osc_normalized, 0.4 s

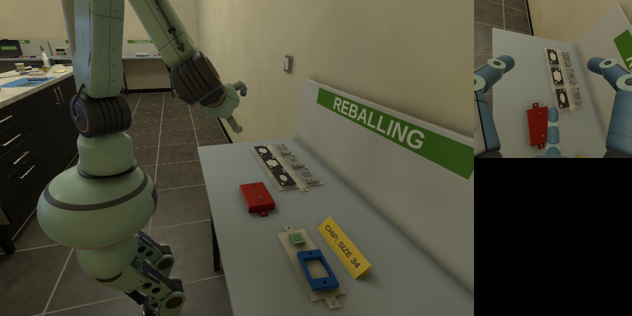R 318 -143 1149, 58 66 -49, 76 -65 2, 104, tips 0 -63 147, 50 29 147, -50 29 147. Base. Camera 45 -749 1352, 38 79 -48, 90 -43 1

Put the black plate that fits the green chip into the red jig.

[0.409, 0.311, -0.303, -0.363, 0.187, 0.160, -0.20, 0.000, 0.066, 0.001, -0.014, -0.008, 0.000, 0.014, -0.008, 0.000, 0.000, 0.000, 0.000]
